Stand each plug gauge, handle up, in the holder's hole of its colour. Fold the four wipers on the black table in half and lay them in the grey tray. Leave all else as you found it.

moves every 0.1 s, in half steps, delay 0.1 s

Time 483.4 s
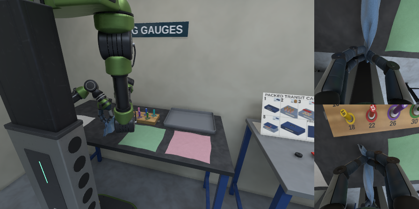C522 R435612500503600509595500470000t500493644i512507646m488507646e459592411 L420612455500600503596500470000t500507644i512490645m488492646e334590420

R527464494505498496500 L531464493502498499500
R524470495505498496500 L527470492502498499500
R519474494 L522474496
R515480496 L517480495
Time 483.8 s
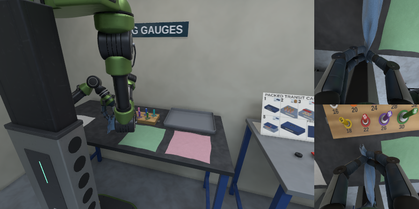C522 R440606499504599513596500471000t500493644i512507646m488507646e460592412 L426605454501600504596500472000t500507644i512490645m488492646e341591425

R510486497502500499500 L512486497502500499500
R505492496
hold
hold
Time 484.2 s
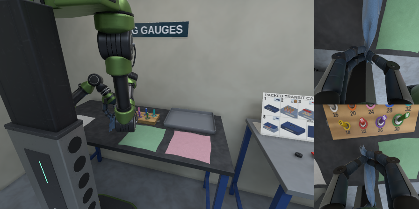C522 R442603499504599514596500472000t500493644i512507646m488507646e460592412 L429602454501600505596500472000t500507644i512490645m488492646e344592427

hold
hold
hold
hold
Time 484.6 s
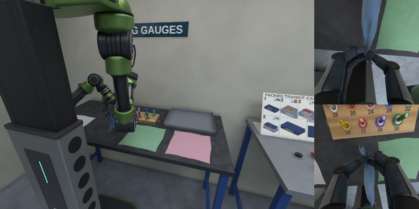C522 R442603499505599514596500472000t500493644i512507646m488507646e460592412 L429602454501600505596500472000t500507644i512490645m488492646e344592427

hold
hold
hold
hold
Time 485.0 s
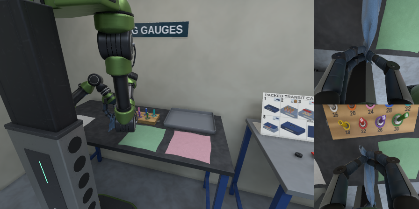C522 R442603499505599514596500472000t500493644i512507646m488507646e460592412 L429602454501600505596500472000t500507644i512490645m488492646e344592427

B500496500
B501486500
B503472500
B505459500
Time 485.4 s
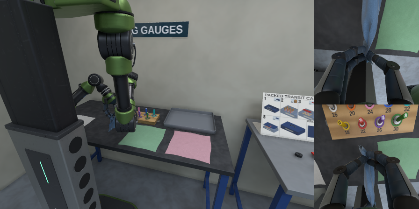C522 R443603499505599514596499472000t500493644i512507646m488507646e462592412 L430602453501600505596500472000t500507644i512490645m488492646e346592426

B505449500
B505444500
B506442500
B506444500
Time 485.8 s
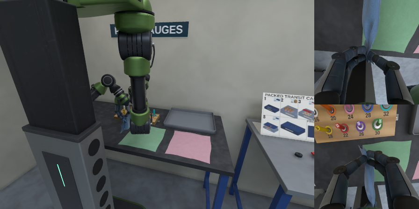C522 R466603495504599514596500472000t500493644i512507646m488507646e483592408 L452602449501600505596500472000t500507644i512490645m488492646e367592423

B505450501
B504459500
B503470500
B502483500
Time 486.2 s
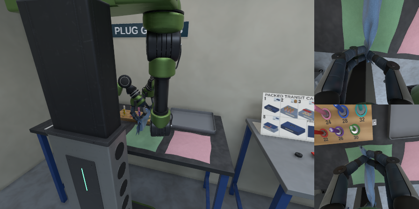C522 R488603490504599514596500472000t500493644i512507646m488507646e505592404 L475602445501600505596501472000t500507644i512490645m488492646e389592418

R492498500
hold
hold
hold
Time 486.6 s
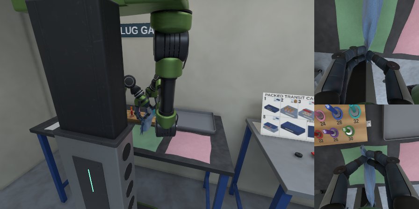C522 R492603490504599514596500472000t500493644i512507646m488507646e509592403 L478602445501600505596500472000t500507644i512490645m488492646e393592418

hold
hold
hold
hold
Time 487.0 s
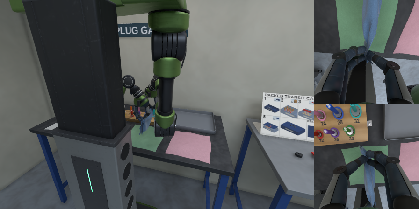C522 R491603490505599514596500472000t500493644i512507646m488507646e509592403 L478602445501600505596500472000t500507644i512490645m488492646e393592418

hold
hold
hold
hold
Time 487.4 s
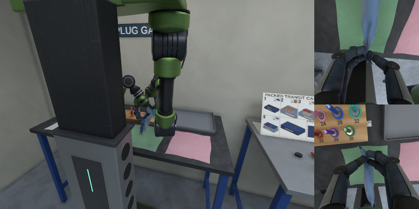C522 R491603490505599514596500472000t500493644i512507646m488507646e509592403 L478602445501600505596500472000t500507644i512490645m488492646e393592418

hold
hold
hold
hold
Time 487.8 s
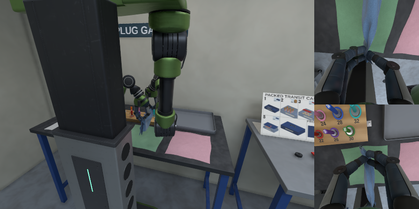C522 R492603490505599514596500472000t500493644i512507646m488507646e509592403 L478602445501600505596500472000t500507644i512490645m488492646e393592418

hold
hold
hold
R508498500501500502500 L508500500
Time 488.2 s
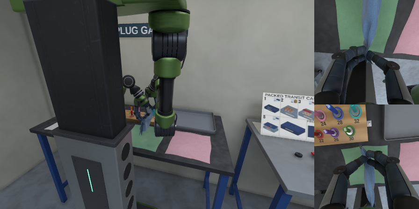C522 R491603490505599514596500472000t500493644i512507646m488507646e509592403 L478602445501600505596500472000t500507644i512490645m488492646e393592418

R520498503502500506500 L518498503502500499500
R533498507503498510500 L531498508
R545500510504498513500 L543498511504500499500
R556500513505496517500 L554500514
